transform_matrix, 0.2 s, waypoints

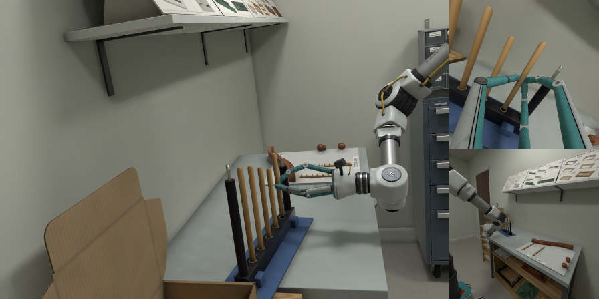R 684 -88 149, 97 -25 1, -25 -97 0, 7, tips 0 -18 199, 4 4 199, -4 4 199. Base. Camera 689 1027 560, 12 -96 -25, -99 -8 -14
matrix: -0.007 -0.251 0.968 0.684 -0.002 -0.968 -0.251 -0.088 1.000 -0.004 0.006 0.149; gripper: 0.007; thumb: 0.000 -0.018 0.199; index: 0.004 0.004 0.199; middle: -0.004 0.004 0.199
base: 0.000 0.000 0.000

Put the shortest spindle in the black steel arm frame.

matrix: -0.006 -0.252 0.968 0.684 -0.002 -0.968 -0.252 -0.089 1.000 -0.004 0.006 0.141; gripper: 0.004; thumb: 0.000 -0.007 0.195; index: -0.008 -0.005 0.193; middle: 0.008 -0.005 0.193
